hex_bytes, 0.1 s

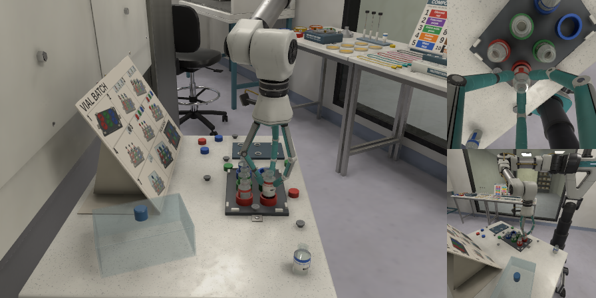R 99 464 777, 0 100 0, 97 0 23, 24, tips 0 -19 199, 16 9 199, -16 9 199. Base. Camera 536, -1 45 90, 100 1 0

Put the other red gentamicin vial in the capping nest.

801801839800800800F18800800800800800800800800800800800800
